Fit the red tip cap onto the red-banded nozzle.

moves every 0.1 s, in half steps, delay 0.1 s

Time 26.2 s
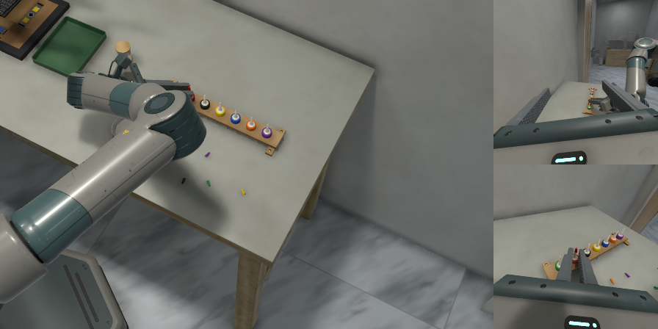C560 R480815476579550535540501408014e478738401 L418752514597514479480487403128e287794511

hold
hold
R501498496500500500486
hold
hold
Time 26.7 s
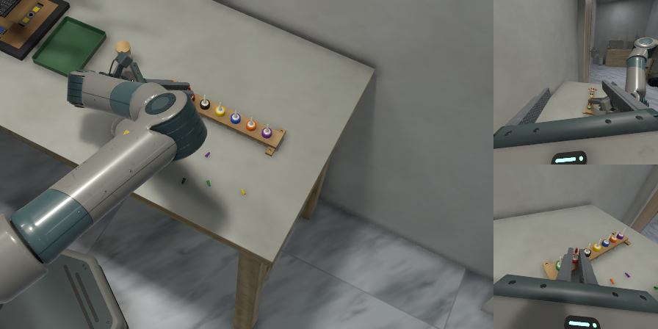C560 R480815476579550535540500408006e478737401 L418752514597514479480487403128e287794511

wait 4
R501496496
hold
hold
R501494496
R500492498
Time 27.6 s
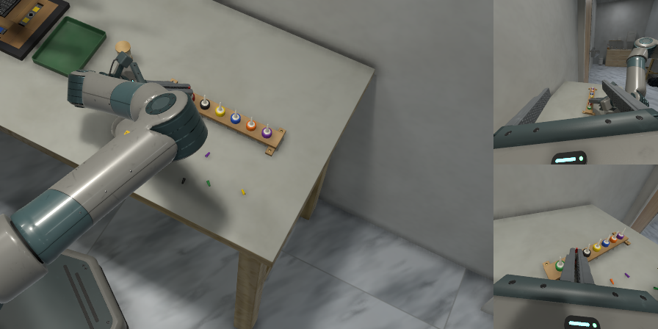C560 R480815476579550535541500409005e479737401 L418752514597514479480487403128e287794511

hold
hold
hold
R501498496
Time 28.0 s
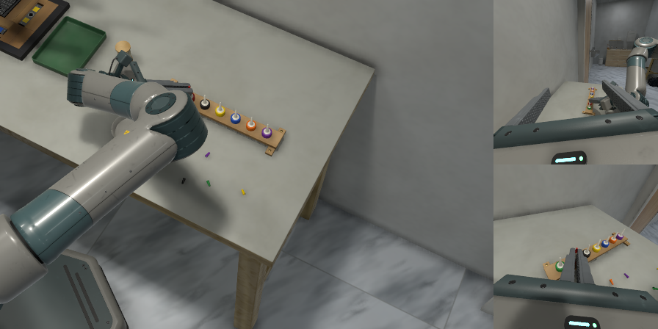C560 R480814476579550535540500409005e478737401 L418752514597514479480487403128e287794511

hold
R501496496
R499488496
R499482496
R498482498
hold
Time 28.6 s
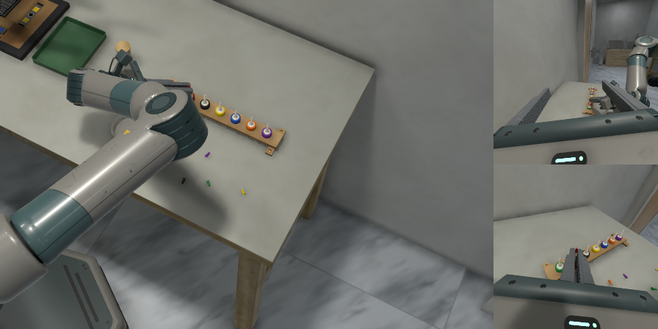C560 R480812476579550535540500408005e479735400 L418752514597514479480487403128e287794511

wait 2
R500498498
hold
R500500498
R498504498
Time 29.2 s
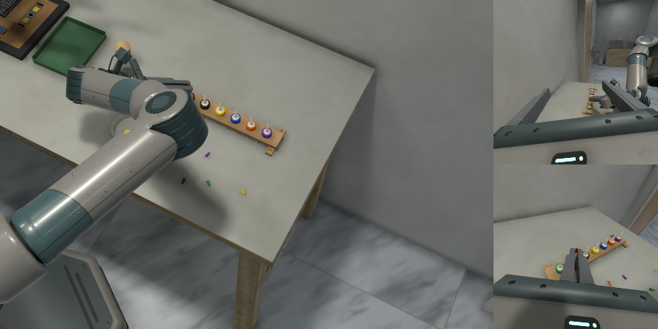C560 R480812476579550535540500408005e479735400 L418752514597514479480487403128e287794511

R498506498
R498508498
R500506498
R500506498
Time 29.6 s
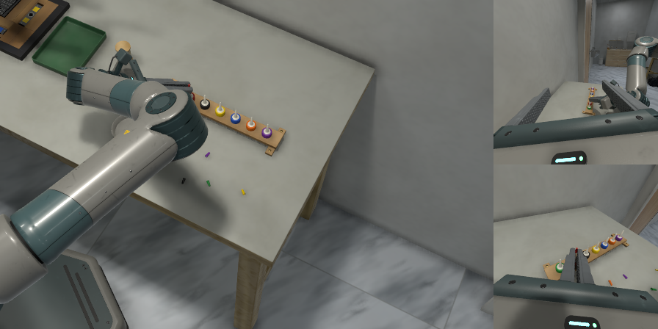C560 R480813476579550535540500408005e479736401 L418752514597514479480487403128e287794511

R500504498
R498502498
hold
hold
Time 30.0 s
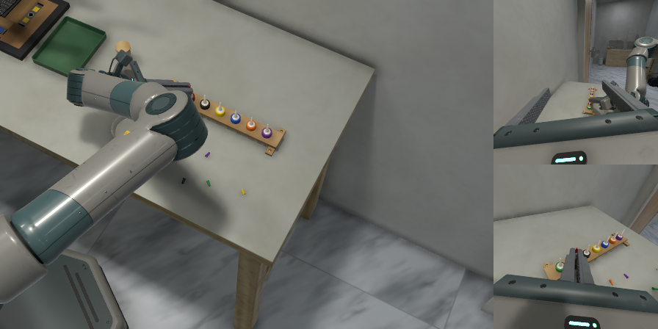C560 R480814476579550535540500408005e478737401 L418752514597514479480487403128e287794511

hold
R500504498
R500506498
R500510498
R500512498
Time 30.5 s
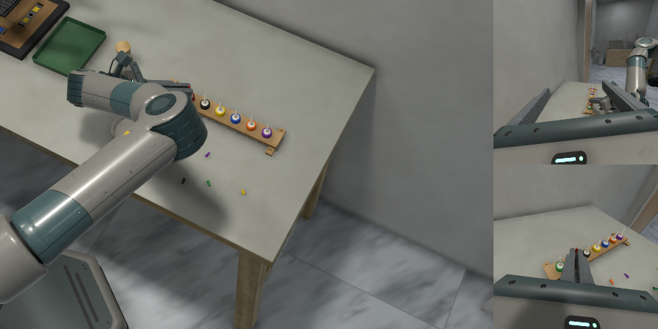C560 R480815476579550535540500408005e478738401 L418752514597514479480487403128e287794511

R500512498
R500514498
R500516498
R500516498
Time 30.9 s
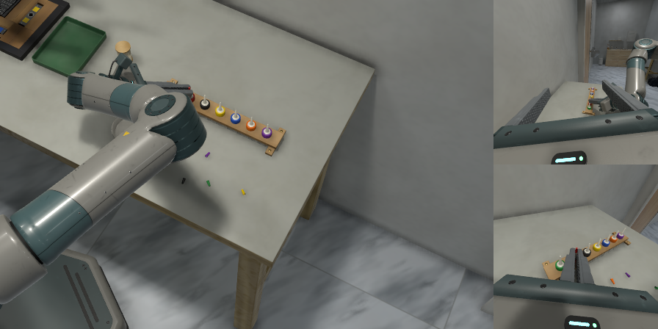C560 R480816476580549535540500408005e478739401 L418752514597514479480487403128e287794511

hold
hold
hold
R498506498
R498502498
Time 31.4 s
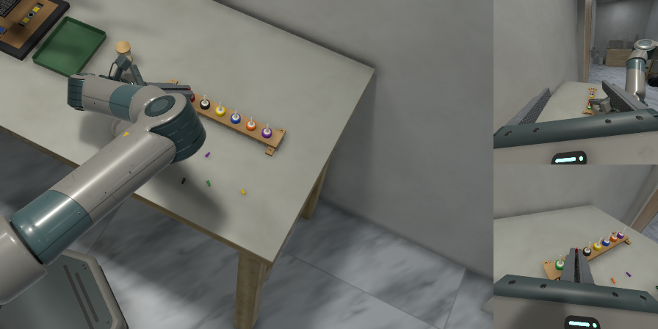C560 R480816476580548535540501408005e478740402 L418752514597514479480487403128e287794511

R498498498e498494502
R500496498e496490503
Re498494502
hold
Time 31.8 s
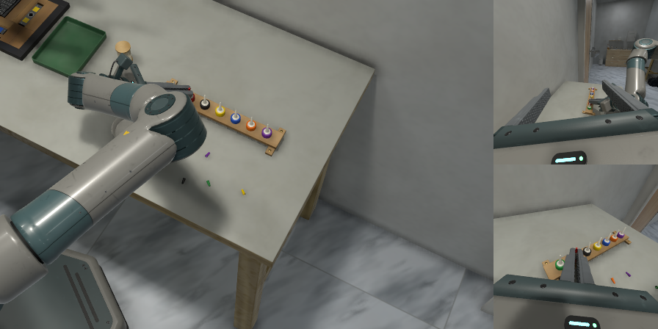C560 R480816476579550535540500408005e478738402 L418753514597514479480487403128e287794511

hold
R500496498500500500510
hold
hold
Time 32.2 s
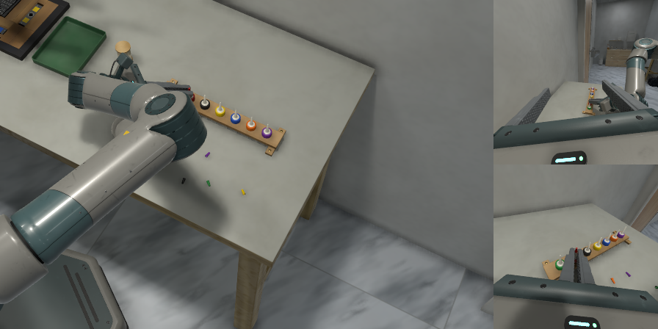C560 R480816476579550535540500408015e478738401 L418752514597514479480487403128e287794511

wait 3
R495484495
R489468493
R479438489
R472412486
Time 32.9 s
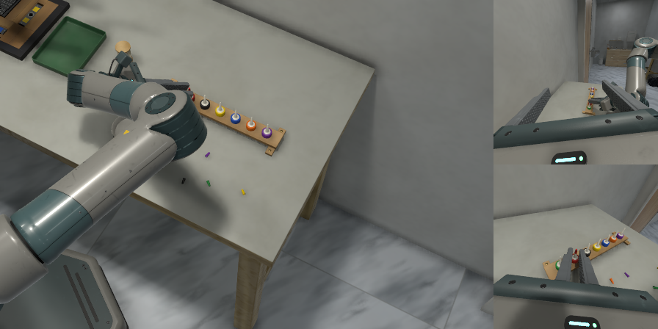C560 R479813476579550535540500408015e478735401 L418752514597514479480487403128e287794511

R468394484e493428493
R466394484
R470406484
R475424487
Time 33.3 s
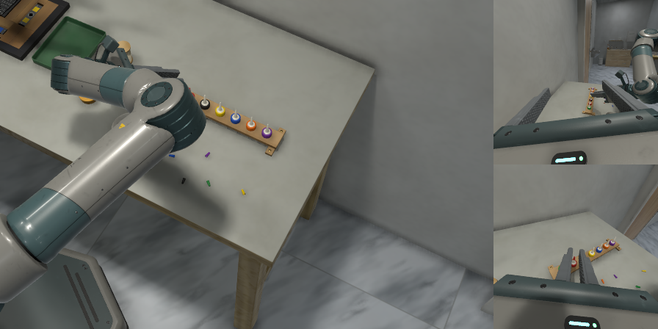C560 R473795474579550535541500409015e477723399 L418752514597514479480487403128e287794511

R487452490
hold
hold
hold
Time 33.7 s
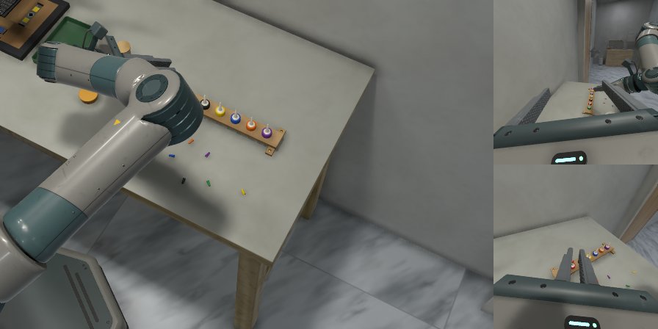C560 R471788472579550535540500409015e477719398 L418752514597514479480487403128e287794511

hold
hold
hold
hold
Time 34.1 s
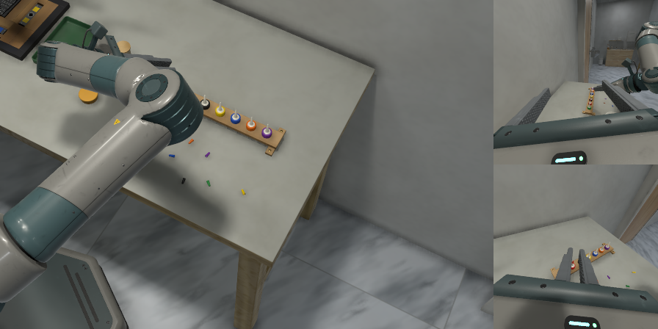C560 R471788472579550535540500408015e477719399 L418752514597514479480487403128e287794511

hold
hold
hold
hold
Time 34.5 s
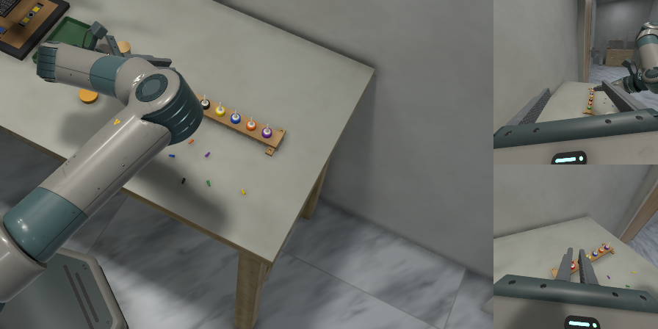C560 R471788472579550535540500408015e477719399 L418752514597514479480487403128e287794511

done
